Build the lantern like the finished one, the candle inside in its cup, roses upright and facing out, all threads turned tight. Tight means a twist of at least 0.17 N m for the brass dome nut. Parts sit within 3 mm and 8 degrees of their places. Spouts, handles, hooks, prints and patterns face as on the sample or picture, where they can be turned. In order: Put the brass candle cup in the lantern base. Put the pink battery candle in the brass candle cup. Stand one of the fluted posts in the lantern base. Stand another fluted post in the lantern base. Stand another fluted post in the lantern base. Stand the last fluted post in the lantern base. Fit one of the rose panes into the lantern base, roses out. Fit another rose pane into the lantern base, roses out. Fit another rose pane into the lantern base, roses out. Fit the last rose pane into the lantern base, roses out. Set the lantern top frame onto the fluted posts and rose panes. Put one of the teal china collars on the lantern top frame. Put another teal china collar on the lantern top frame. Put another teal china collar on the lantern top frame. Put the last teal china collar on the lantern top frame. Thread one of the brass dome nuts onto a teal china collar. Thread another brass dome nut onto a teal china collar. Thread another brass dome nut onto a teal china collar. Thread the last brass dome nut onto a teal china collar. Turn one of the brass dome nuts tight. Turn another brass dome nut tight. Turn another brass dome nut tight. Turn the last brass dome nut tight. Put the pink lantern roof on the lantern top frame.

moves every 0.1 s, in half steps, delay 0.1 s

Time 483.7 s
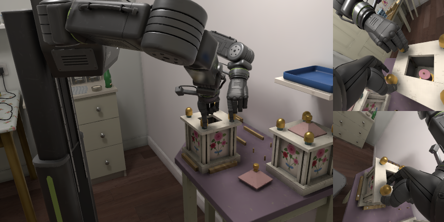C522 R522594459499600500514500599019t510517604i513561605m505537562r491534556l482533550e499514374 L546594468499600500530500596023t512482605i511430605m506463563r492466555l482467550e513536549

L497498501500484500500i501505500
L497498501500470500500
Rt501500500 L499500502501440498500
L499500502501408498500i500501500
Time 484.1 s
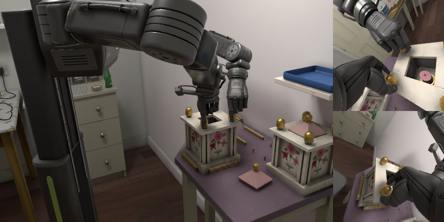C522 R521594459500600500514501599019t512517604i513561605m505537562r491534556l482533550e499514374 L546594468500600500521500598020t512483604i512438605m506463563r492466555l482467550e513536551

L496500502501384498500
L494496498498374499500e481518526
L495496497496368499500
L501494496495364497500
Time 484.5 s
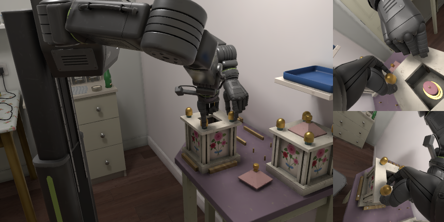C522 R521594459499600500514501599019t512517604i513561605m505537562r491534556l482533550e499514374 L545595469499600503464497593019t512483604i512438606m506463563r492466555l482467550e511535557

L504494498496384495500
L503494499496424495500
L500496500
hold
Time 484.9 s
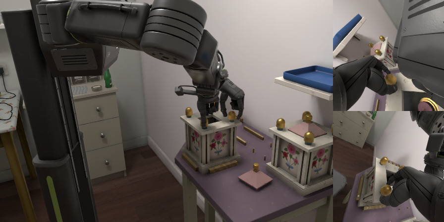C522 R521594459499600500514501599019t512517604i513561605m505537562r491534556l482533550e499514374 L545594468499600500415499552019t512483604i512438606m506463563r492466555l482467550e508544554

hold
hold
R497498501501500498500t500502500i500497500 L498500503t500497500i500504500
R499498502t500504500i500495500 L498500503502502501500t500492500i500509500
